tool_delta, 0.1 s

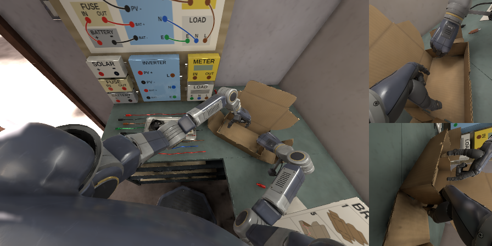R 446 635 307, 46 77 44, -69 -1 73, 0, tips 9 41 123, 17 51 125, 7 45 60, -10 43 56, -22 42 51. L 303 584 381, 0 100 -8, -100 0 -2, 56, tips 15 2 124, 15 -95 125, 7 -43 74, -10 -40 65, -21 -39 59. Base. Head 20 55. Camera 665, 0 82 57, 100 0 0

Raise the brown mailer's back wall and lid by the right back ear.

R507500509500504499500t511535481i508465477m500500502r500500500l500500500 L501507462500498505492t500493499i500509494m500500500r500500501l500500501 B500500500
